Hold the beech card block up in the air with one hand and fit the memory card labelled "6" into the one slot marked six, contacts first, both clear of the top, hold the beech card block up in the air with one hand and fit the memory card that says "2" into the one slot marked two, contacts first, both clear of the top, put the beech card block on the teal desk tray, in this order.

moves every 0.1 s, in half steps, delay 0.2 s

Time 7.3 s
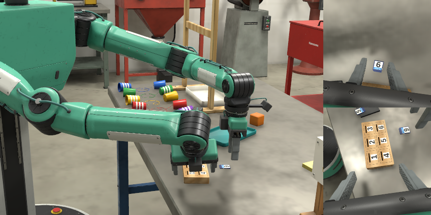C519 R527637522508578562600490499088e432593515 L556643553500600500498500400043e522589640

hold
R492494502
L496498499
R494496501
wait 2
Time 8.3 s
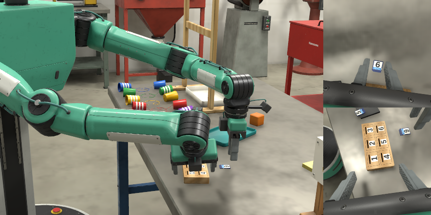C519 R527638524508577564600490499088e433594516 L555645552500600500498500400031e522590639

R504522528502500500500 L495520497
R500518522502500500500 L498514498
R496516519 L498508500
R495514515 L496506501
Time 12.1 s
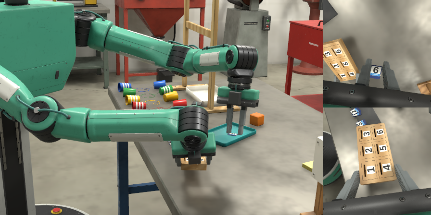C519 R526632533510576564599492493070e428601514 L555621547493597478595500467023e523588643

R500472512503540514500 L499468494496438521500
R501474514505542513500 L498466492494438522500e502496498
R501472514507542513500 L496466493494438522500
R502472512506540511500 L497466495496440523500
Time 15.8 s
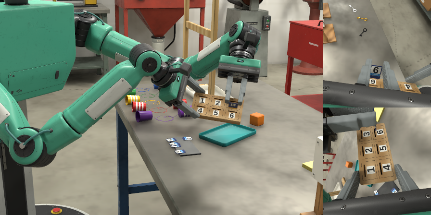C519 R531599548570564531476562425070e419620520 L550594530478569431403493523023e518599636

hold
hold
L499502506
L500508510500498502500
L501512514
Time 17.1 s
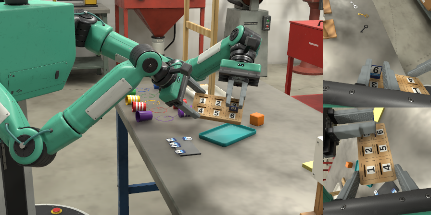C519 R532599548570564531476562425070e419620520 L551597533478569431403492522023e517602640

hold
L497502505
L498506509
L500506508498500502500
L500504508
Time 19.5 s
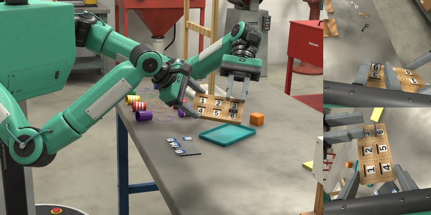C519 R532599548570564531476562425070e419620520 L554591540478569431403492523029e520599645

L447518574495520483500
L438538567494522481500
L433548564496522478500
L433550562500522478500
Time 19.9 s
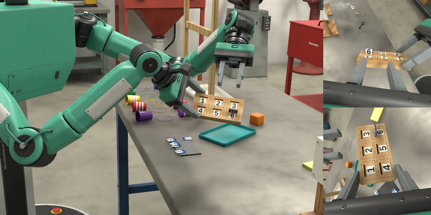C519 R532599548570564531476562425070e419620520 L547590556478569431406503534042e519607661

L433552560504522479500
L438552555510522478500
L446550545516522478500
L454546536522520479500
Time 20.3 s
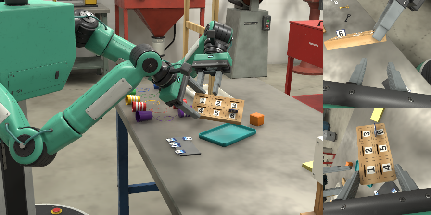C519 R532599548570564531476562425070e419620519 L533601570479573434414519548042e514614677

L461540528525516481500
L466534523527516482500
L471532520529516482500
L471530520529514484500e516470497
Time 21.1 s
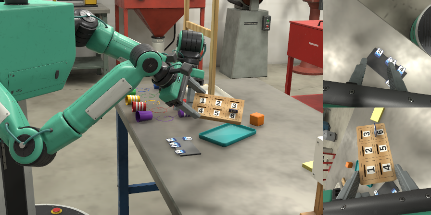C519 R532599548570564531476562425070e419620520 L518619582490595471436516575042e518605681

L471534520531516490500e517468484
L473542518529514490500e515470481
L482558512519510494500e512472498
L489570506509506496500e507480505
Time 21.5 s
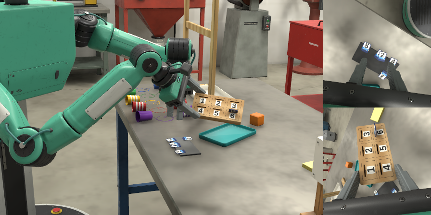C519 R532599548570564531476562425070e419620520 L512627587498600494447504585042e521598679

L495562503
L498544502
L498522500
hold
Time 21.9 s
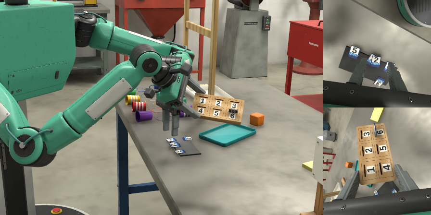C519 R532599548570564531476562425070e419620520 L510641588500600501451500587042e521597680

hold
hold
L498510500500500500488
L498522498498500500500
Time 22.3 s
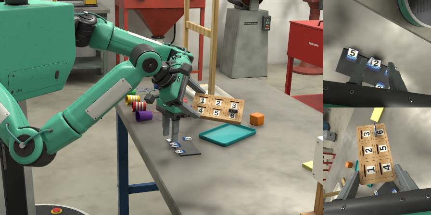C519 R532599548570564531476562425070e419620520 L510643588500600500451500587042e521597680

L496524499
L496520501
L498512500500500498500
L498508500
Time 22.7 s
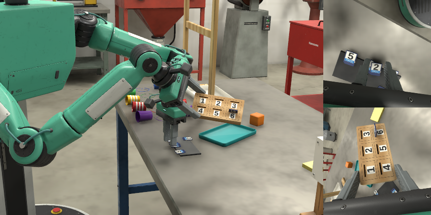C519 R532599548570564531476562425070e419620520 L510648588500600499451500587030e520600681

hold
hold
L498498498500500500470
hold
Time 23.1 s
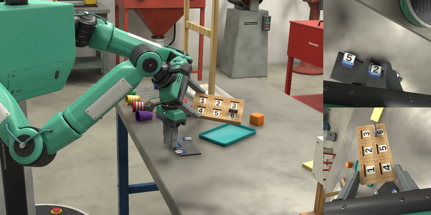C519 R532599548570564531476562425070e419620520 L510649588500600499451501587030e520600681

hold
hold
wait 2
L498480500
L498458500
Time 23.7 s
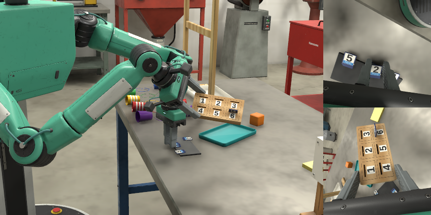C519 R532599548570564531476562425070e419620520 L510649588500600499451501587023e520600681

L500432498496496501500
L505416495493490504500
L511420494485484507500e507472513
L516430491479476508500e503476524
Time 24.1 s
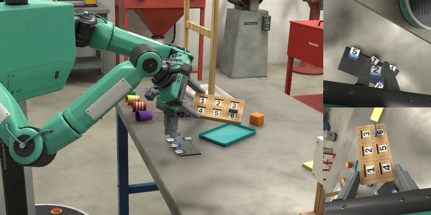C519 R532599548570564531476562425070e419620520 L511634587498600495446504584023e522596681

L518436490478474511500
L518436488478474513500
L522434485478474513500
L524434479478476515500
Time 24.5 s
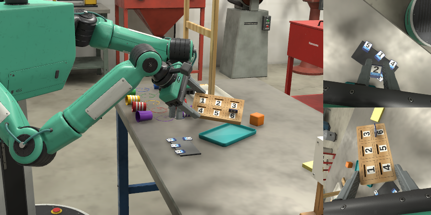C519 R532599548570564531476562425070e419620520 L515621585493598480432510572023e522591687

L529436470479476516500
L533434461479476516500
L539434449479476516500
L543434440479476516500
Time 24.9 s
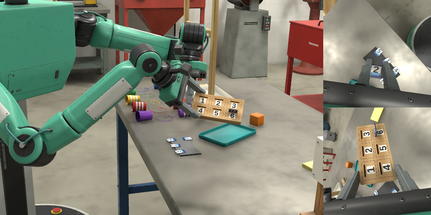C519 R532599548570564531476562425070e419620520 L522607579486592463418511557023e523590686

L546436434479476516500
L549438429481478516500
L550438425481480518500
L550440423482480520500e509486433
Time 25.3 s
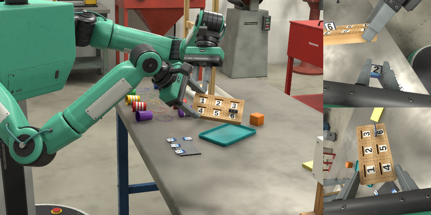C519 R532599548570564531476562425070e419620520 L535592562481582445408505538023e525589675

L549442421482480520500
L544450426483482518500
L520488439486488513500
L493528456493492507500
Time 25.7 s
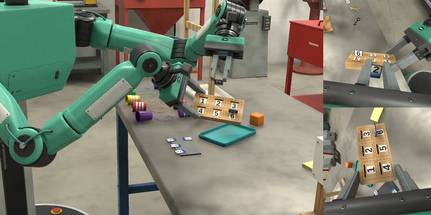C519 R532599548570564531476562425070e419620519 L544581547478572434404494526023e526585660

L482544473496496503500
L481536485
L487520495500500500500
L494504499
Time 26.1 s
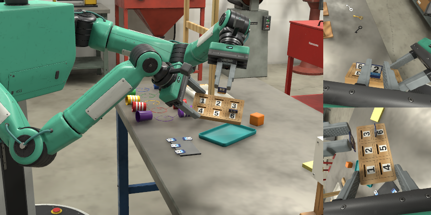C519 R532599548570564531476562425070e420620520 L543589540478568431403492523023e524591657

hold
hold
L495504503
L493508505500502500500
hold
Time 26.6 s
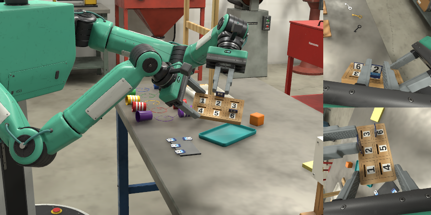C519 R532599548570564531476562425070e419620520 L542590541477569431403491523023e524591658

L496500503
L496500503
hold
L498500502
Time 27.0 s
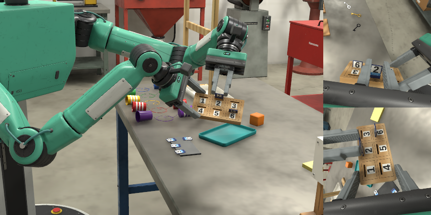C519 R532599548570564531476562425070e419620520 L542591541477568431403491524023e524592659

hold
L498500502
hold
hold
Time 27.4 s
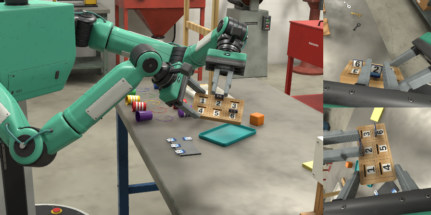C519 R532599548570564531476562425070e420620519 L542591542477568431403491524023e524592659

hold
L496502503
L497506507
L498506509
L498504509
L497504507
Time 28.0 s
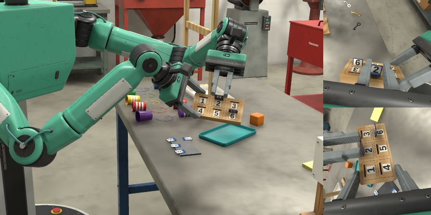C519 R532599548570564531476562425070e419620519 L542593543477568431403491524023e524593660

hold
L498498500
hold
hold
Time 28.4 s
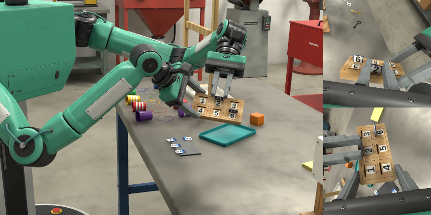C519 R532599548570564531476562425070e420620520 L542594544477568431403491524023e524594661

hold
L496498501500500500510
L496498501500500500506
hold
hold
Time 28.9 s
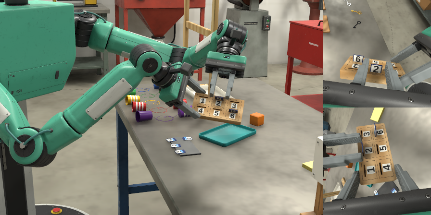C519 R532599548570564531476562425070e420620519 L542594544477568431403491524029e524594661

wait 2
L501482504
L504464509
L515442515
R498498502500498498500 L529428521
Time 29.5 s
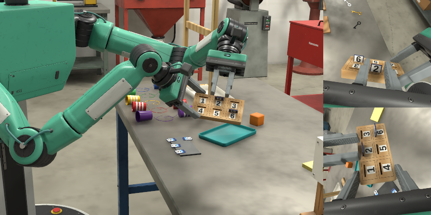C519 R532599548570564531476562425070e419620520 L543590545477568431403491524029e524592661

R504502518493492497500 L543422522e512446487
R509510537485484495500 L553424522
R521520563476472491500 L558426523
R529530584467462488500e530484527 L551434520
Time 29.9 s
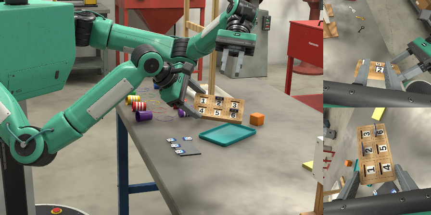C519 R533600552569565531482557420070e420619520 L553574549477569431403491524029e527581659

R533532593463456489500e537478533 L540448515
R533532595465454487500e538476535 L524466509
R534532597464454485500e538472539 L509482504
R531532596465454487500e539468543 L500492500
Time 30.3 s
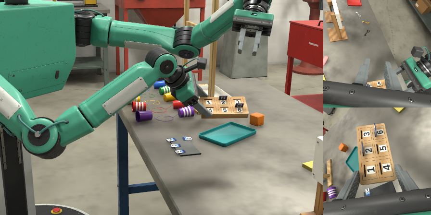C519 R541608572564569535515534407070e428615527 L563564553476569431403491524029e528573655

R531532596467452486500e540464549
R533534595468452484500e539462551
R532538587470456484500e537456544
R525546576475460487500e534462546
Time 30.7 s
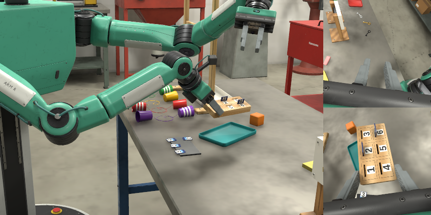C519 R550616593557573538550506414070e437607537 L563563553477569431403491524029e528572655

R516560552484472491500
R507570525493488493500
R499562506497496496500
R496544501
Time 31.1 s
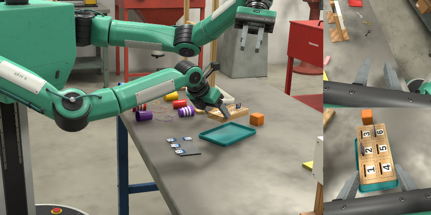C519 R555632605554574539567490427070e440604545 L563563553477569431403491524029e528572655

R496522501
hold
hold
hold
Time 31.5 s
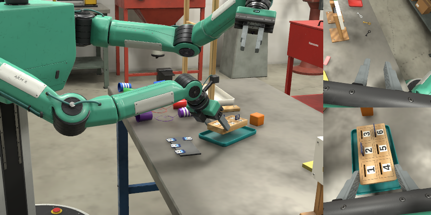C519 R555637605554574540567490427070e439607546 L563563553477569431403491524029e528572655

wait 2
R496510499502500500500
R496526499
R496528499
R496522501500500500500
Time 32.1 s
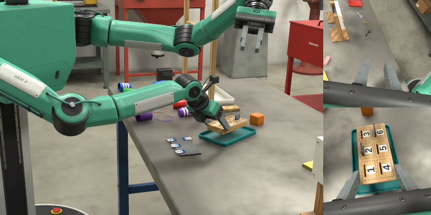C519 R554639605554574540567491427070e439608546 L563563553477569431403491524029e528572655

R496518501
R496512501
R496504499
hold
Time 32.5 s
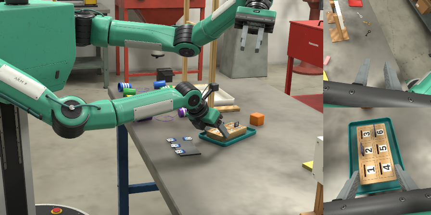C519 R554644605553575540568491427070e438610547 L563563553477569431403491524029e528572655

hold
R498498500
R498500500500500502512
hold
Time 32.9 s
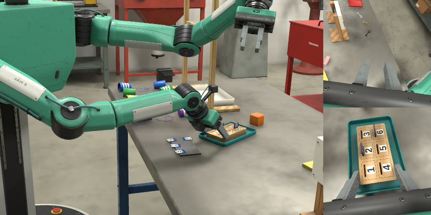C519 R554645605554574540568490427070e438610547 L563563553477569431403491524029e528572655

hold
hold
R496494499
R491482496
R485468489
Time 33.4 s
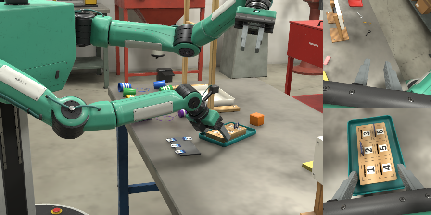C519 R554645605553575540568491427082e438610548 L563563553477569431403491524029e528572655

R476452482
R469440478
R462430475e489496457
R460430473e490496459
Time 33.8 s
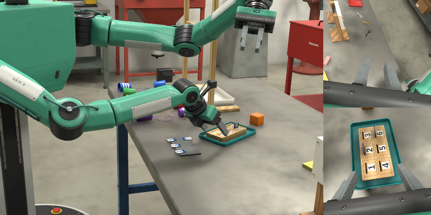C519 R551637603553574540568491427082e437609540 L563563553477569431403491524029e528572655

R469444478
R478462484
R488482492
hold
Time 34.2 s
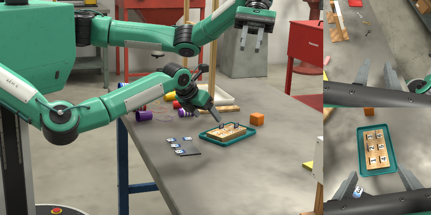C519 R543623597554574540567491427082e435608532 L563563553477569431403491524029e528572655

hold
hold
hold
hold
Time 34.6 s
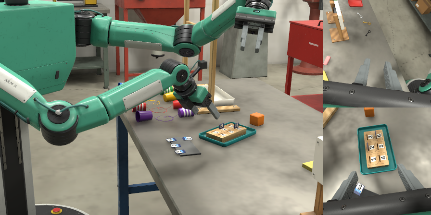C519 R543623597553574540568491427082e434608532 L563563553477569431403491524029e528572655

hold
hold
hold
hold
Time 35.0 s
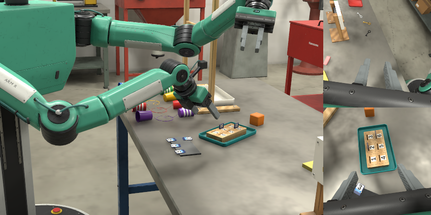C519 R543623597553575540568491427082e434608532 L563563553477569431403491524029e528572655

hold
hold
hold
hold
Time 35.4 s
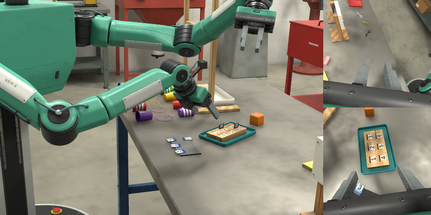C519 R543623597553575540568491427082e434608532 L563563553477569431403491524029e528572655

done
